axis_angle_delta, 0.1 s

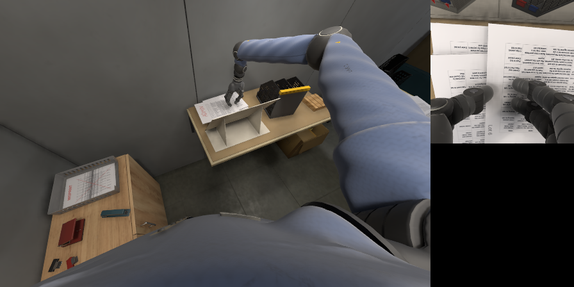R 967 -217 1004, -2 7 -100, -28 96 7, 26, tips 0 -24 177, 15 24 178, -15 24 178. Base. Head -5 56. Camera 131 -11 1729, 55 -5 -83, -9 -100 0

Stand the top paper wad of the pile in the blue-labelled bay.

position: -0.7 2.5 1.6; rotation: -0.40 -0.58 0.71 1.1; gripper: 3.6; thumb: 0.0 -0.5 0.0; index: 0.0 0.5 0.0; middle: 0.0 0.4 0.0
base: 0.0 0.0 0.0
